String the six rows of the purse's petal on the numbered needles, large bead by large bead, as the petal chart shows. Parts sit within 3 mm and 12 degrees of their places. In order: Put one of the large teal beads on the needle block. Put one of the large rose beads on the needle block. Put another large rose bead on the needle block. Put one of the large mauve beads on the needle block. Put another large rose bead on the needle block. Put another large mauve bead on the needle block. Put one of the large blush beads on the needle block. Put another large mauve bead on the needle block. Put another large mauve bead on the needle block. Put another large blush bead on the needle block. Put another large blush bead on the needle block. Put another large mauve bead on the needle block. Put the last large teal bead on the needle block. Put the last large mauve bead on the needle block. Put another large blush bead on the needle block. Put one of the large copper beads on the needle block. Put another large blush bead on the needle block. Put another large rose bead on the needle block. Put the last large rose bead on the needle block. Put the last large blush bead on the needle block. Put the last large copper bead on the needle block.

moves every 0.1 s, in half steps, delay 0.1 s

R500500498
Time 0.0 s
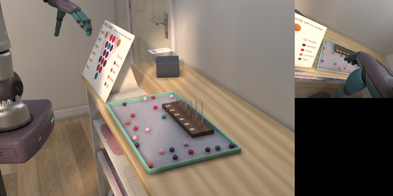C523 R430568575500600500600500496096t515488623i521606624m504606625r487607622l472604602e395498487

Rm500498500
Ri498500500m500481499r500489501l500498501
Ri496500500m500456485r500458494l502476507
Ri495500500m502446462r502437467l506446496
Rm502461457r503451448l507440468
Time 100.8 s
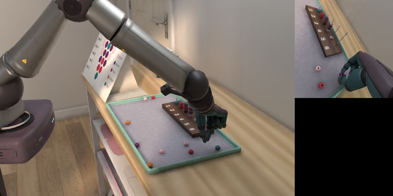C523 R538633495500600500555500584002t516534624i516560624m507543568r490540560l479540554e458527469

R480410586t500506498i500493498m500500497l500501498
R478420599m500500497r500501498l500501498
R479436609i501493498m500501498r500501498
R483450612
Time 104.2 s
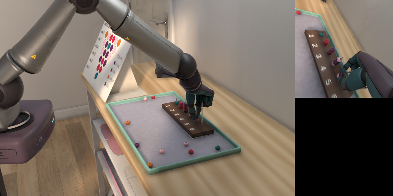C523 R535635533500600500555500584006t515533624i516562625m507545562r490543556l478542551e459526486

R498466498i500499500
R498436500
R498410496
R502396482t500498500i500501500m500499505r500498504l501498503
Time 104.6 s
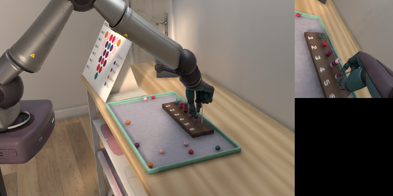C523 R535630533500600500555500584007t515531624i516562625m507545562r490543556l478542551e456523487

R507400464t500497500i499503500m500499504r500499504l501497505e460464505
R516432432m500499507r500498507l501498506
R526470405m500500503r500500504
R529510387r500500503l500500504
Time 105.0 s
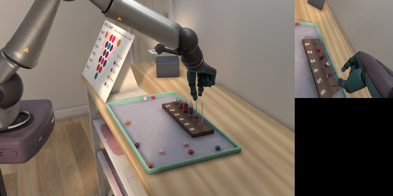C523 R536614528500600500555500584010t515529624i515565625m507544567r490541561l479539555e450517487

R529536385m499500502r500500502l500500502
R527556389t500499501r500500502l500500502
R526568397
R524578409m500500502r500499501
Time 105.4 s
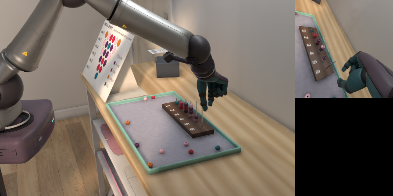C523 R542618509500600500555500584011t515528624i515566625m506544570r490541564l478539559e454521479

R518582424m500500502r500499501
R513572448m500500502
R505554470m500500502
R502530488m500500502
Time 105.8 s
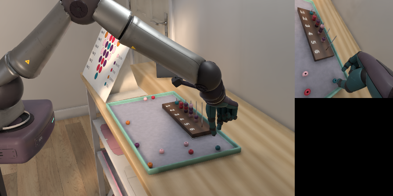C523 R546632496500600500555500584012t515528625i515566625m506543572r490540566l478539560e461530471

hold
R498502498
hold
hold
R498514500
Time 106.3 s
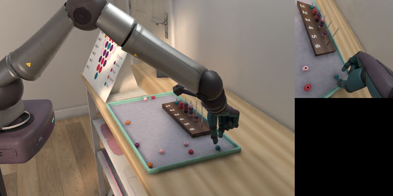C523 R546636494500600500555500584012t515528625i515566625m506543574r490540566l478539560e463533469

R498530500
R498540500
R500536500e514520502
R498526500
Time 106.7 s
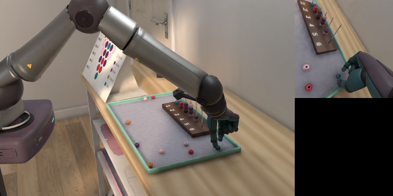C523 R546640494500600500555500584012t515528625i515566625m506543574r490540566l478539560e464535469

R498516500
hold
R498502498
hold
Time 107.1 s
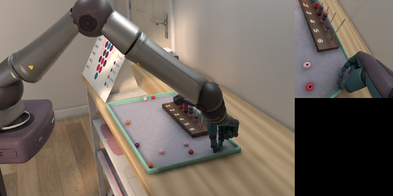C523 R546644494500600500555500584012t515528625i515566625m506543574r490540566l478539560e466537469

Rt500506500i500497501
hold
R498500500t499506500i500495500
Rt500506499i501492499
Rt500506500
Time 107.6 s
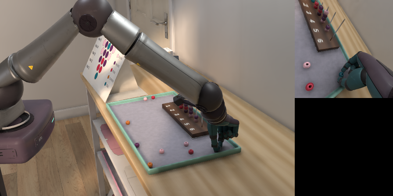C523 R547644494500600500555500584005t515533625i515563626m506543574r490540566l478539560e466537469

R498500498498500500500t501504499i501496499
Rt501508497i501492497m500500498r500500498l501500498
Rt501510496i501489496m500500497r500500497
R498492500m500500497r500500497l501500497
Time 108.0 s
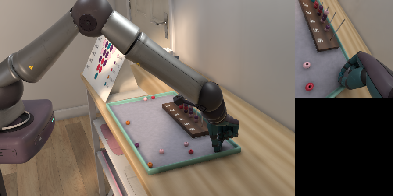C523 R547644494500600500555500584003t515534625i516562626m506543574r490540565l478539559e466537469

R498478500t501510497m500500497r500500497
R496450508m500500497r500500497l501500498
R491420522t500510497m500500497r500500497l500500498
R485400540
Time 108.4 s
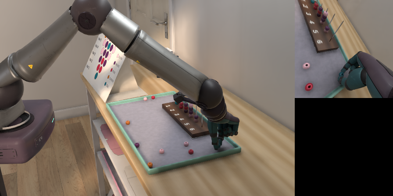C523 R547641494500600499555501584002t516535624i515560625m506544570r490540561l479539556e464535470

R481392560m500500497r500501497l500500498
R478396579
R474406593m500500497r500501498l500501498
R470420603
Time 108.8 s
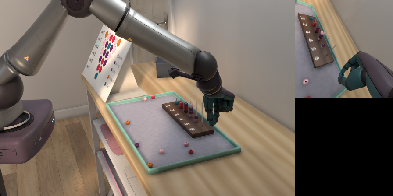C523 R544624503500600499555500584002t515535624i515560625m506544566r490541558l479540553e457525476

R467434609m500500497r500501499l500501498
R467460611
R467496607e485488548
R474524583m500501499r499501499l500501499e501502538
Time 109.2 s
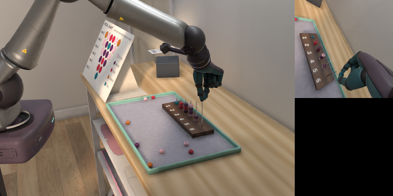C523 R538612522500600499555501584002t515535624i515560625m506544563r490542557l478541551e450517485

R483538550e511510522
R493534522e514512508
Re510508502
hold
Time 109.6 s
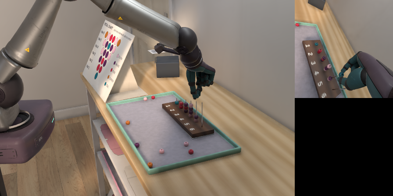C523 R535617533500600499555501584003t515535624i515560625m507545562r489542556l478542550e450518490

hold
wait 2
R496502496
R496504494
R496508494
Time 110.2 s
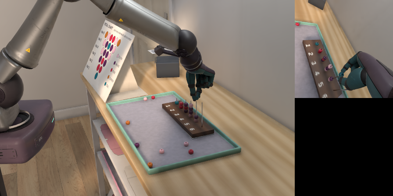C523 R535618533500600499555501584003t515535624i515560625m507545562r489542556l478542550e451518490

R496510496
R498512498
R498512498
R498508498
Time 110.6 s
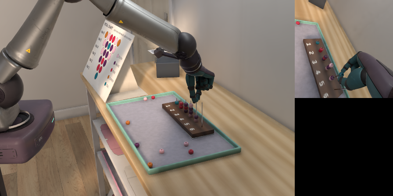C523 R535620533500600499555501584003t515535624i515560625m507545562r489542556l478542550e451519489

hold
hold
hold
R498518498
R498536498
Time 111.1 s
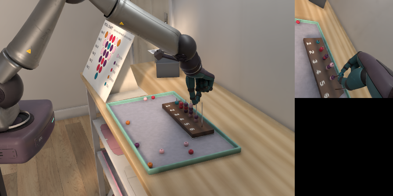C523 R535621532500600499555501584003t515535624i515560625m507545562r489542556l478542550e452519489

R498552498
R498554498t499508498i501492498
R498540498t500503499i501497499
R496524498t500499500i500501500
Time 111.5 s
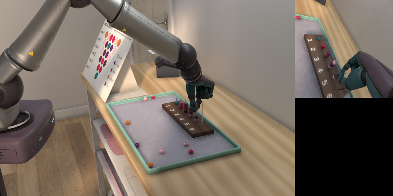C523 R535629533500600499555501584003t515535624i515561625m507545562r489542556l478542550e456523488

Rt501497500i500503500
R498498498t500495500i499505500
R498482498502500498500
R498462498t500497500i500502500m500499504r500500503l501499503
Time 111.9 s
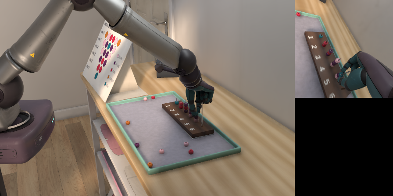C523 R535632533500600499555501584008t516531625i515564626m507545562r489542556l478542550e457524487

R496432498t500498500r500499504l500499503
R490408494502496500500m500499508r501497504l501498506
R466408481500486500500m500500504r500499505l500499503e448456497
R439428465500474500500m500500503r500499504e446456481
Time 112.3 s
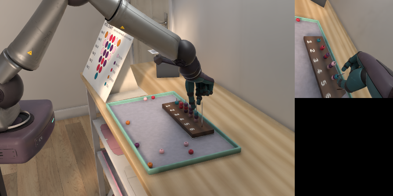C523 R534622532501600500554499584012t515528624i515566626m507543567r490541560l478540554e453520487

R419462456500464500500m500500502r500500504l500500502
R411488452500458502500
R411510452500456502500m500500502r500500502
R415520454500454502500m500500502l501500502
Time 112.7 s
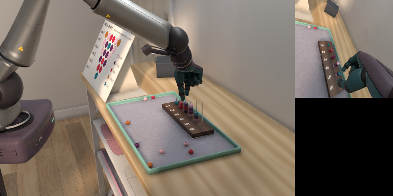C523 R523614526501600500538499592012t515528625i515566626m507543571r490540565l478540557e444513483

R419528456500454500500m500500502
R421532458500454500500m499500502
R423534460500454500500
R425536460500454502500
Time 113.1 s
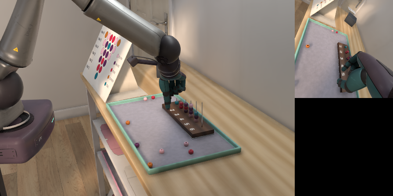C523 R509618518501600500512500599012t515528625i515566626m506543573r490540566l479540559e441512476

R423542458500454502500
R421548458500456502500
R417556456500458500500
R421558458500462500500
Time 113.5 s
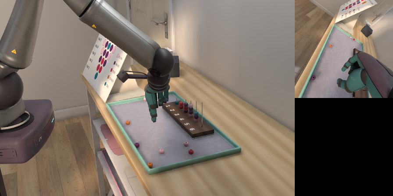C523 R496625511500600500485500599012t515528625i516566626m506543574r490540566l479540559e442513472

R435554466500472500500e514514486
R457544477
R478526489500494500500
R490512494
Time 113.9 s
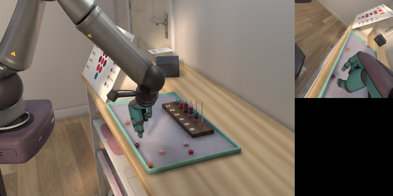C523 R485634505501600501468500595012t515528625i516566626m506543574r490540566l479540559e443515469

hold
hold
hold
R498514502500500502500
R498530502
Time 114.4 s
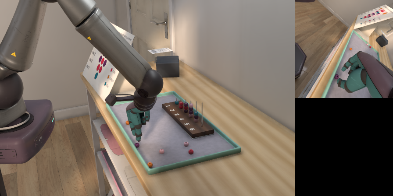C523 R484636504501600500467500594012t515528625i516566626m506543574r490540566l479540559e444515468

R498538502498498502500
R498534500
R498524500
R498516500
